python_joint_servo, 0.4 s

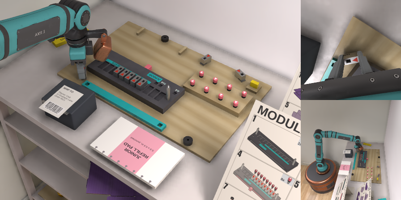R joints -6 8 101 0 70 58, 723 72 856, 0 0 -100, 79 62 0, 34. Camera -61 -721 1820, 59 39 -71, 55 -84 -1
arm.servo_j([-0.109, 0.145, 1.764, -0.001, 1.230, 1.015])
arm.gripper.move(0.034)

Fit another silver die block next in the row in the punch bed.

arm.servo_j([-0.109, 0.140, 1.734, -0.002, 1.267, 0.989])
arm.gripper.move(0.026)
